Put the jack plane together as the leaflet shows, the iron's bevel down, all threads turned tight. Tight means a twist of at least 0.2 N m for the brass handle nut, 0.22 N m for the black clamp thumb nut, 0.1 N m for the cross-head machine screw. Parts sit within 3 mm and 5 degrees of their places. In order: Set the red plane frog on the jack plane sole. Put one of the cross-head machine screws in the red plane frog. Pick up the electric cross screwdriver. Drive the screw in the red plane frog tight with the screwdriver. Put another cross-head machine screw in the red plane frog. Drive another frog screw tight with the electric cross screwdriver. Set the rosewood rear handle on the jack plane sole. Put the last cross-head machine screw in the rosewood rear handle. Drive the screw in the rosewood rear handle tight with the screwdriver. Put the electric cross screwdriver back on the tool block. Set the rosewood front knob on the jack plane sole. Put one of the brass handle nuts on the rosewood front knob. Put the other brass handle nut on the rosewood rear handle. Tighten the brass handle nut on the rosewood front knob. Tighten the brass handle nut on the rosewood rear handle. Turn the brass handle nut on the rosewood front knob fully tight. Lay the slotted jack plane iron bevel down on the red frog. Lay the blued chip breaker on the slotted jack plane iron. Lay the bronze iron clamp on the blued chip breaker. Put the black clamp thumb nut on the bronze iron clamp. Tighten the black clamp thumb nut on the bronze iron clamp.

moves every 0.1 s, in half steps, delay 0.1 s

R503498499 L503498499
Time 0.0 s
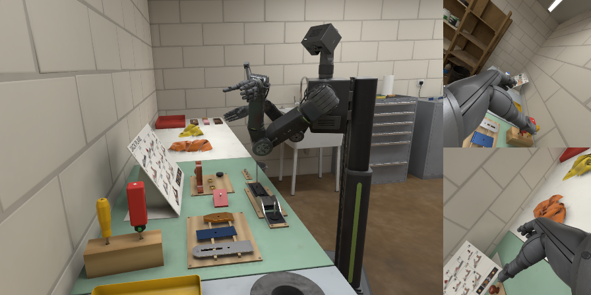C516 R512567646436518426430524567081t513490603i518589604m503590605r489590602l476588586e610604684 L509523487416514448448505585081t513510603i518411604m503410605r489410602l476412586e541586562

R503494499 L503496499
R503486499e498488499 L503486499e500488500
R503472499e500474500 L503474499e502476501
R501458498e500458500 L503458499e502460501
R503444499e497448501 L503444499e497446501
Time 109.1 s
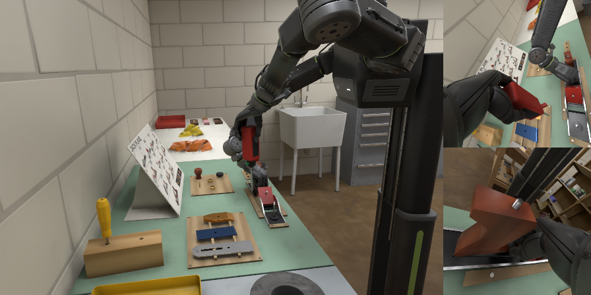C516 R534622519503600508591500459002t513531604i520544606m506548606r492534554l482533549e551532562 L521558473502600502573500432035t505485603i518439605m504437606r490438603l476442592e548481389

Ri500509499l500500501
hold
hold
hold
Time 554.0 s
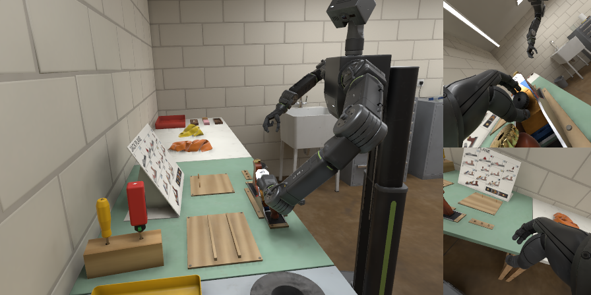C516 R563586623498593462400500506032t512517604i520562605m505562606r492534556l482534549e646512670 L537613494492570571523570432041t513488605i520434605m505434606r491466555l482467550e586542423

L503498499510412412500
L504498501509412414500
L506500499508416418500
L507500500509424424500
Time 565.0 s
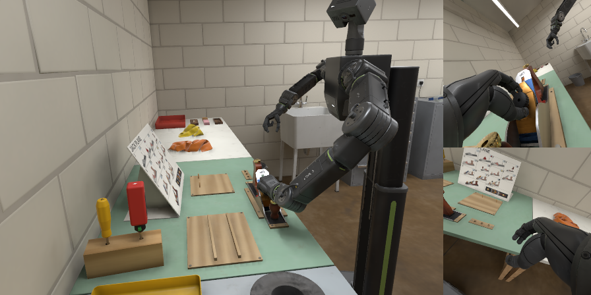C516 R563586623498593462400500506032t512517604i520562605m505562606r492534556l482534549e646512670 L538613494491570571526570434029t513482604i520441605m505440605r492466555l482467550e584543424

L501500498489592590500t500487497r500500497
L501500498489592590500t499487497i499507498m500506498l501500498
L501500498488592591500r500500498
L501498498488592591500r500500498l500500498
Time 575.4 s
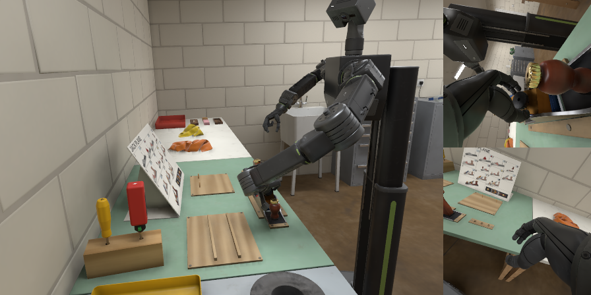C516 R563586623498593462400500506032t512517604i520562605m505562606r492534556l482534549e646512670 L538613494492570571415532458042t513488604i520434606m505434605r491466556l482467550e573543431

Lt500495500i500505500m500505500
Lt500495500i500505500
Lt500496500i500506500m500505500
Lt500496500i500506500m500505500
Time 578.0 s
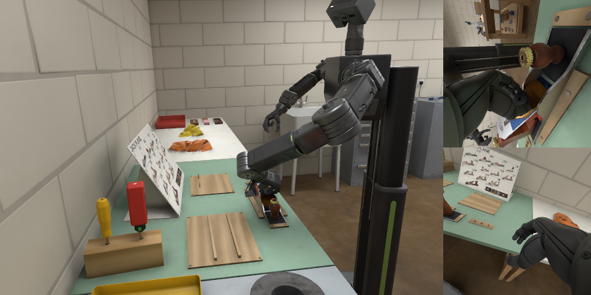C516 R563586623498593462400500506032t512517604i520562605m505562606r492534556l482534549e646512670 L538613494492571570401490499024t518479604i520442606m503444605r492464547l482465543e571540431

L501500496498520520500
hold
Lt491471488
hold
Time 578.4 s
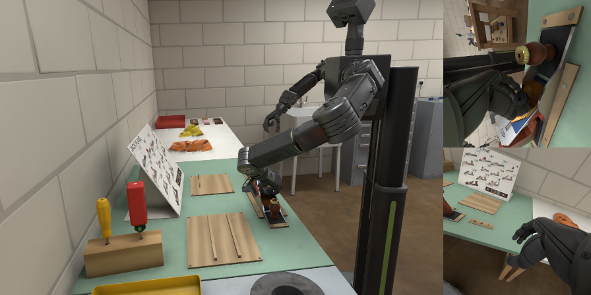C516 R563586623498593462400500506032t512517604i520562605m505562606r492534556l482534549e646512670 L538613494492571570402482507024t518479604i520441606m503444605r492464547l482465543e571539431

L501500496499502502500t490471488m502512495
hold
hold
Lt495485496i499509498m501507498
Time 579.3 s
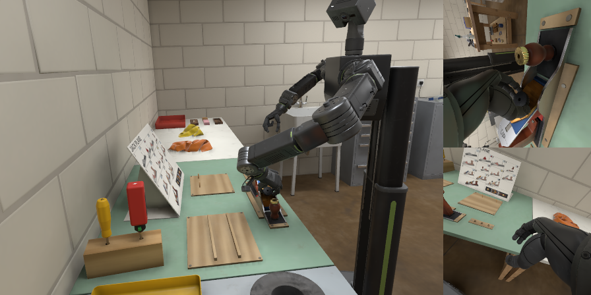C516 R563586623498593462400500506032t512517604i520562605m505562606r492534556l482534549e646512670 L537613493492571570402482508030t517482604i520438606m503440606r492464547l482465543e571539431

Lt498507500i500494500m501492500r500500502l500501502
Lt497506500m501491499r500501503l501502503
Lt497504500m502493500r500502504l500502505
Lt497501500m501499500r500501505
Li499500499m501502500l500500503
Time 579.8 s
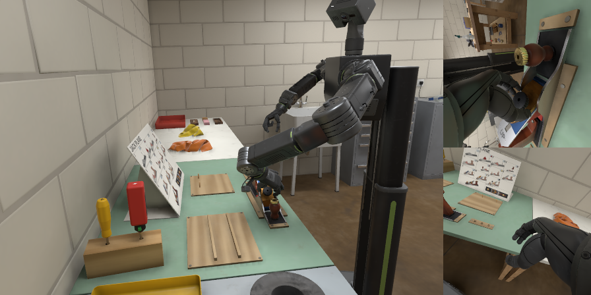C516 R563586623498593462400500506032t512517604i520562605m505562606r492534556l482534549e646512670 L537613493492571570402481508043t514488605i521433606m504431605r492466551l482467547e571539431

Lr500500503
L502498501499496497500l501500501
L502498501501492491500r500500502l500500501
L503500499504480481500l500500501
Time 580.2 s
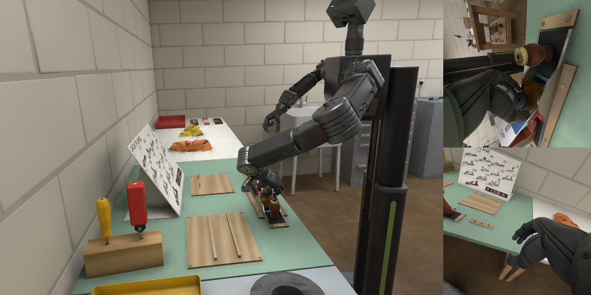C516 R563586623498593462400500506032t512517604i520562605m505562606r492534556l482534549e646512670 L537613493492571570402482507042t513488605i520433605m505434605r492466554l482467549e571539431

L503500499504468469500r500500501e497506505
L503500499505454457500
L503500499506448449500
L503500499506446446500
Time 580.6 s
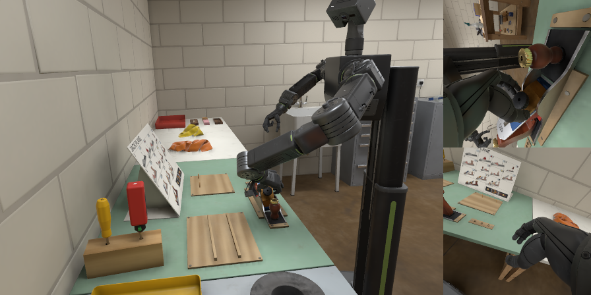C516 R563586623498593462400500506032t512517604i520562605m505562606r492534556l482534549e646511670 L537613494492571570401499489042t513488605i520433605m505434605r492466555l482467550e571540431

L503500499506450449500
L503500499505458457500
L501498498503468471500
L501498498502480482500
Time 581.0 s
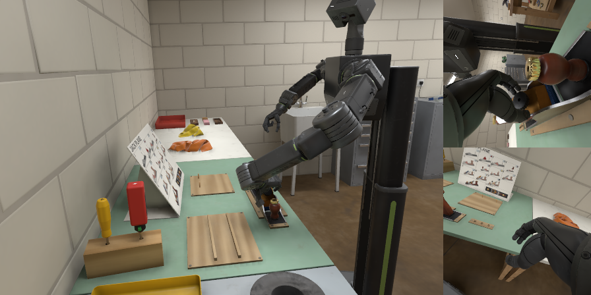C516 R563586623498593462400500506032t512517604i520562605m505562606r492534556l482534549e646511670 L538613494493571570411526464042t513488605i520433605m505434605r492466555l482467550e572543431

hold
hold
hold
hold
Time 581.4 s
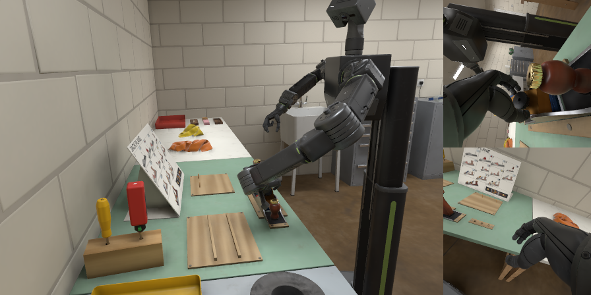C516 R563586623498593462400500506032t512517604i520562605m505562606r492534556l482534549e646511670 L538613493492571570415531458042t513488605i520433605m505434605r492466555l482467550e572543431

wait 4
L502500501
L502500501500498500500
Lt500497500i500502500m500502500
L504500501t500495500i500504500m500505500
Lt500495500i500504500
L503500499t500495500i500504500m500505500
Lt500496500i500504500m500505500
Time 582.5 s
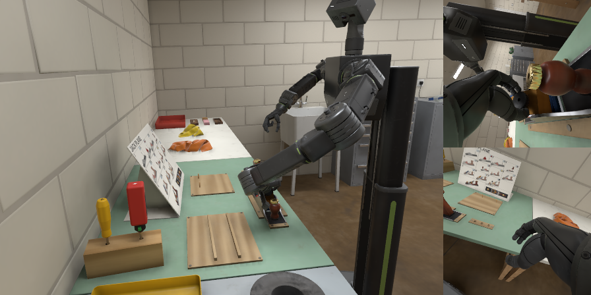C516 R563586623498593462400500506032t512517604i520562605m505562606r492534556l482534549e646511670 L538613494491571570415531458033t513484605i520437605m505438605r492466555l482467550e573543431

Lt500496500i500504500m500505500
Lt500501500i500504500m500499500
Lt500499500i500499501m500501500
Lt501487497i500504499m500506498r500500499l501500499
Lt502477494i499509498m500511497r500500497l501500498
Lt501482495i499508498m500509497
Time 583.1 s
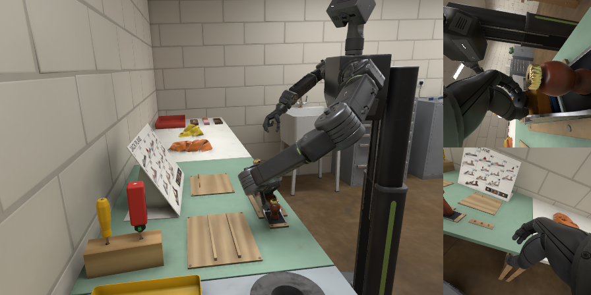C516 R563586623498593462400500506032t512517604i520562605m505562606r492534556l482534549e646511670 L538613494491571570415531458028t513481605i520440605m505440605r492466555l482467549e573543431

Lt501480494i499509498m500510496l500500498
L503498499502502501500t502479494m500511496r500500498l500500498
L503498499500508507500r500500498
L503498499499516516500r500500498l501500498
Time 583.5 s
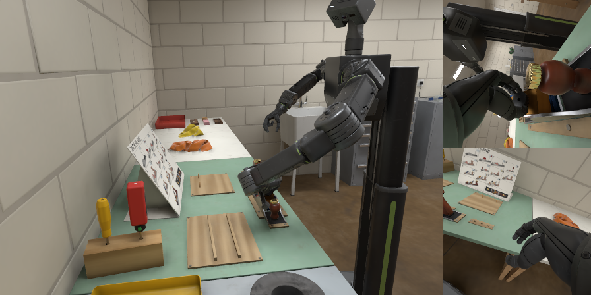C516 R563586623498593462400500506032t512517604i520562605m505562606r492534556l482534549e646511670 L538613494492571570414531459026t513480605i520441605m505441605r492466552l482467547e573543431

L503498499497522522500r500500498
L503498499497526525500
L503500499496528527500t500476492i499510497m500512496r500500498l500500498
L503500499496528527500t499473490i499512497m500513495r500500498
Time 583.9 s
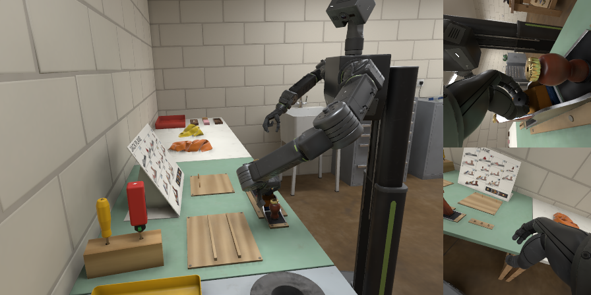C516 R563586623498593462400500506032t512517604i520562605m505562606r492534556l482534549e646511670 L538613494492571570407519470026t516480605i520441605m505442605r492466550l483467545e572542431

L503500499496528527500t498470488i498513496m500514494
L503500499496528527500r499499499l500499499
L503500499498528528500t496471488i499513496
L503498499498528528500t494472489
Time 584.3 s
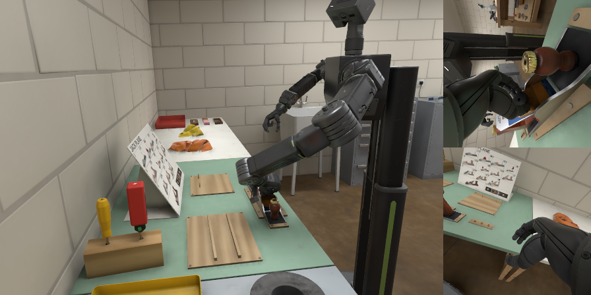C516 R563586623498593462400500506032t512517604i520562605m505562606r492534556l482534549e646511670 L538613494492571570401505484025t519479604i519441605m505442604r492466548l482466543e571541431

L501498498498528528500
L501498498496528527500t491472489m500513495r500499499l500499500
L501498498495528528500
L502498501496526527500
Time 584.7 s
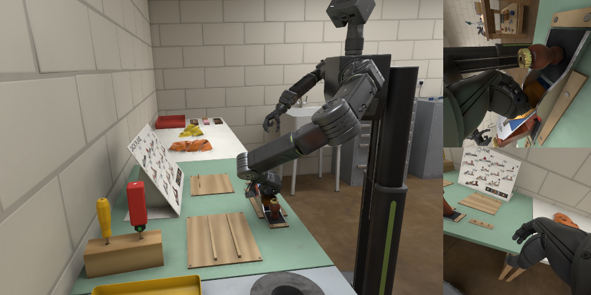C516 R563586623498593462400500506032t512517604i520562605m505562606r492534556l482534549e646511670 L538613493492571570400490499023t520478604i520442605m504442605r491465547l482465543e571540431

L502498501498520520500t488473489r500499499
hold
Lt485473489m502514495
hold
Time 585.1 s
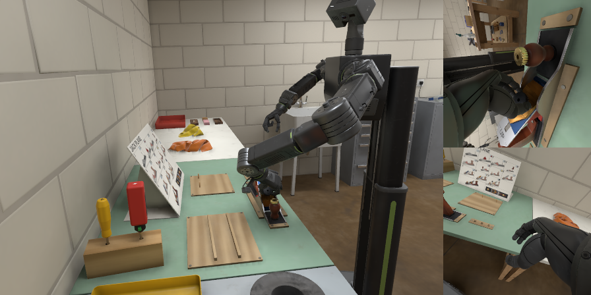C516 R563586623498593462400500506032t512517604i520562605m505562606r492534556l482534549e646511670 L538613493492571570402482507023t521478604i520442605m503442605r492464547l482465543e571539431

Lt484473488m502514494
hold
Lt492486496i499505499m500508497
Lt502500500i500499500m499501500
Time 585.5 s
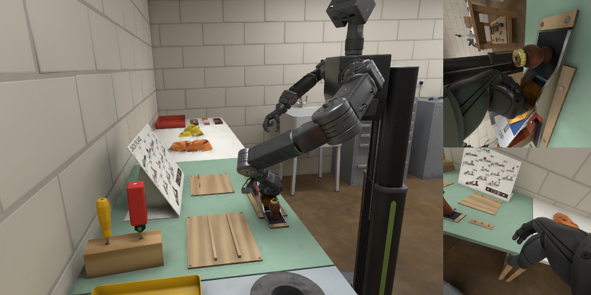C516 R563586622498593462400500506032t512517604i520562605m505562606r492534556l482534549e646511670 L537614493492571570402482507023t519477604i520443604m506441605r492464547l482465543e571539431

Lt503501500i500498500m499500500
Lt501502500i500498500m499499500
Lt499502500i500498500m499499500
L502498501t498503500i500497500m499498500
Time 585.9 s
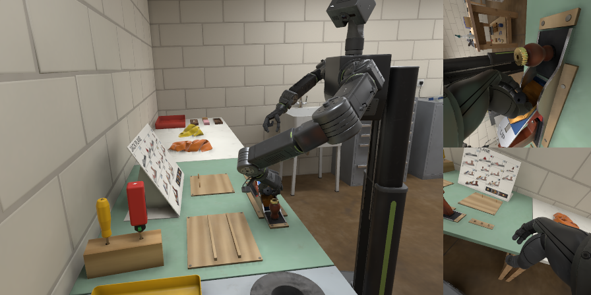C516 R563586623498593462400500506032t512517604i520562605m505562606r492534556l482534549e646511670 L538613494492571570402482507028t523480604i520440605m505439605r492464547l482465543e571539431

Lt495509500i500491501m500493500r500501503l500501501
Lt492510500l500502504
Lt493506500i500496500m501497499r500501506l500501503
Lt495501500i500501500m501500500r500501504
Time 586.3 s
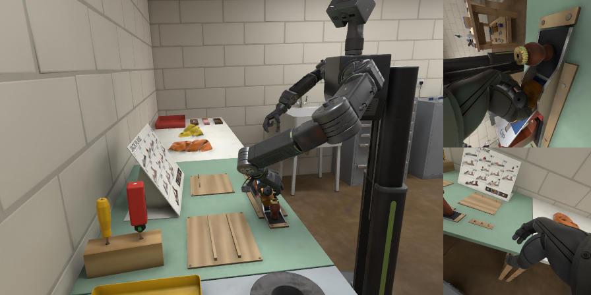C516 R563586623498593462400500506032t512517604i520562605m505562606r492534556l482534549e646511670 L538613494492571570402482507044t516489604i520432605m505433605r492465550l482467546e571539431

Lr500500503l500500501
Lr500500502l500500501
L503498499499496497500
L503498499501490491500t499500500r500500502l500500501
L503498499502480482500l500500501
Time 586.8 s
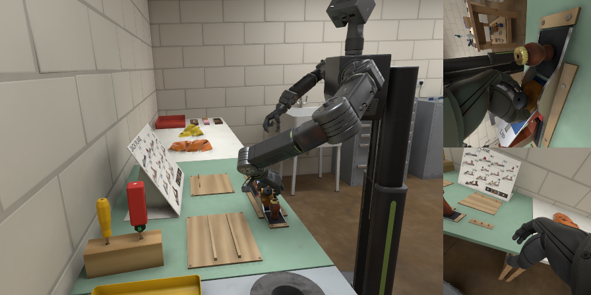C516 R563586623498593462400500506032t512517604i520562605m505562606r492534556l482534549e646511670 L538613494492571570402482507041t514488604i520434605m505434605r492466554l481466547e571539431

L501500498504468469500l500500501
L501500498506456456500r500501501l501500501
L501500498507448447500l501501502
L503500499506446446500
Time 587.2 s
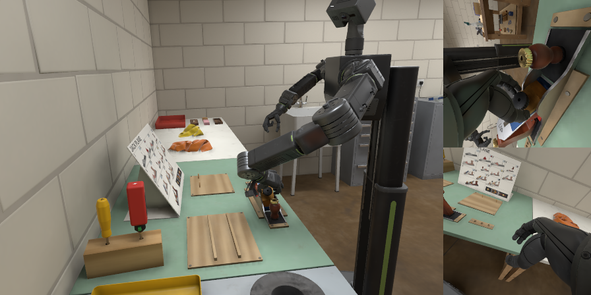C516 R563586623498593462400500506032t512517604i520562605m505562606r492534556l482534549e646511670 L538613494492571570401500489041t513488604i520434605m505434605r492466555l482467548e571541431

L503500499505448450500e504510501
L503500499504458459500
L503498499504468469500
L501498498504480481500
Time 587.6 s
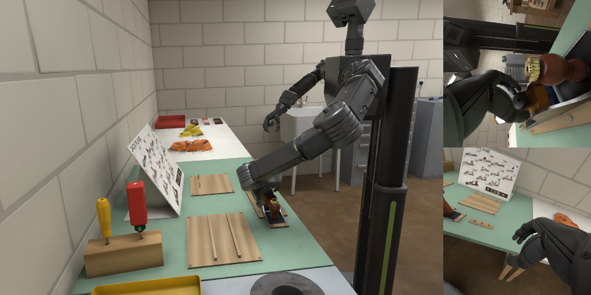C516 R563586623498593462400500506032t512517604i520562605m505562606r492534556l482534549e646511670 L538613494492571570411526463041t513488604i520434605m505434605r492466556l482467550e572542431

hold
hold
hold
hold
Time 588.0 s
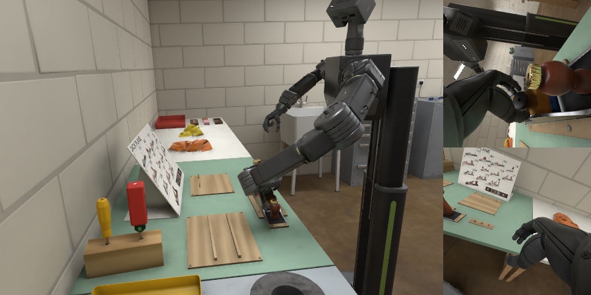C516 R563586623498593462400500506032t512517604i520562605m505562606r492534556l482534549e646511670 L538613493492571570415532458041t513488604i520434605m505434605r492466556l482467550e572543431

hold
hold
L502500501
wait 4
L503498499
hold
Lt500497500i500503500m500503500
Lt500495500i500505500m500505500
Li500505500m500505500
Lt500496500i500506500m500506500
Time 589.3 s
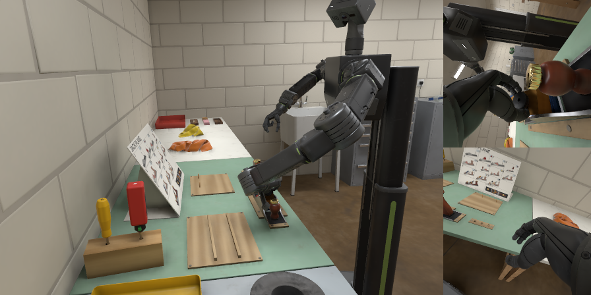C516 R563586623498593462400500506032t512517604i520562605m505562606r492534556l482534549e646511670 L538613494492571570415532458033t513484604i520438605m505438605r492466556l482467550e572543431

Lt500496500i500506500m500506500
Li500506500m500506500
Lt500496499i499503499m500503499
Lt501483496i499508497m500508496r500500498l500499499
L500500500t502472491i498513496m499513494l500500498
Lt503470489i498515495m499514493r500500497l501500498
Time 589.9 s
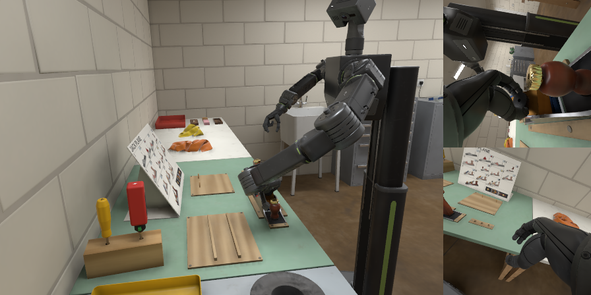C516 R563586623498593462400500506032t512517604i520562605m505562606r492534556l482534549e646511670 L538613494492571570415532458027t513482604i520442605m505442605r492466555l482467549e572543431

Lt503470489i498516495m499515494l501500498
Lm500516494r500500498l501500498
L503498499499502502500r500500498l500500498
L503498499499508509500i497516495r500500498l500500498
L503498499499516516500
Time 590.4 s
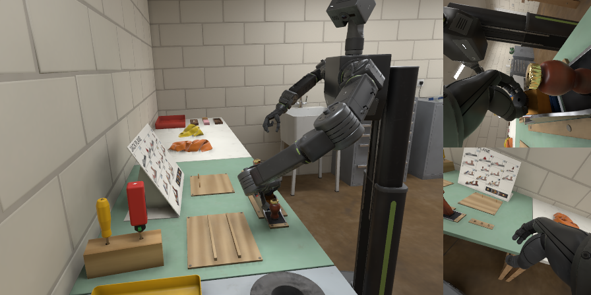C516 R563586623498593462400500506032t512517604i520562605m505562606r492534556l482534549e646511670 L538613494492571570415532458025t513481604i521443605m505442605r492467552l483467546e572543431

L503498499497522522500r500500498l500500498
L500500500497526525500
L501500498496528527500
L501500498496528527500m500514494r500499498l500499499
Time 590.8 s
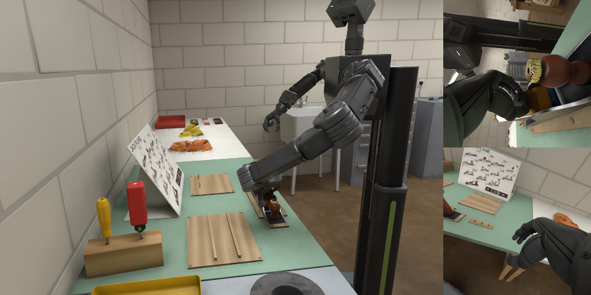C516 R563586623498593462400500506032t512517604i520562605m505562606r492534556l482534549e646511670 L538613494492571570408521468025t516481604i520442605m505443605r492467550l482467544e571542431

L501500498496528527500
L501500498498528528500t496470489
L502502497497528529500
L502502497497528529500t493471489i498517495r500499499l500499499
